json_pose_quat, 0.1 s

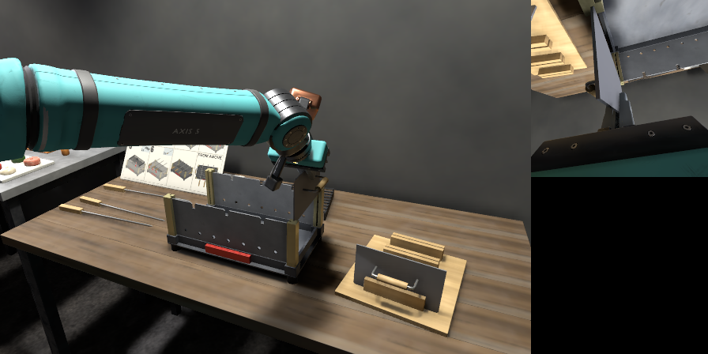R 750 -36 223, 67 20 -71, -28 96 0, 2. Base. Camera 117 -477 546, 68 62 -39, 66 -75 -2
{"arm": {"position": [0.750, -0.036, 0.223], "rotation": [0.375, -0.133, 0.916, 0.053], "gripper": 0.002}, "base": [0.000, 0.000, 0.000]}

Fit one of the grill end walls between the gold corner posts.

{"arm": {"position": [0.750, -0.036, 0.222], "rotation": [0.376, -0.134, 0.916, 0.052], "gripper": 0.000}}
